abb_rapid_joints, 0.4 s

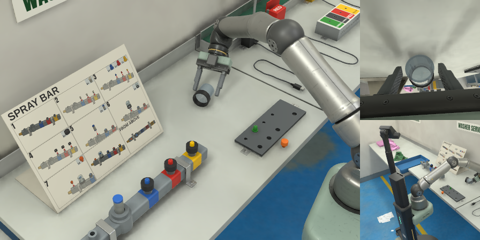R joints 20 57 -17 66 49 97 39, 601 -154 31, -9 74 -67, -99 -11 0, 67. Torso joints 462. Base. Camera 47 1017 1047, 36 -65 -67, -87 -49 0
MoveAbsJ [19.8,56.9,-17.2,65.5,49.0,96.8,38.6], vmax, fine, tool0;
g_MoveTo 67.4;
Set_torso [462.3];
Set_base [0.0,0.0,0.0];

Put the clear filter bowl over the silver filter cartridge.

MoveAbsJ [19.5,56.8,-17.1,66.5,49.0,96.0,38.3], vmax, fine, tool0;
Set_base [0.0,-0.1,0.0];
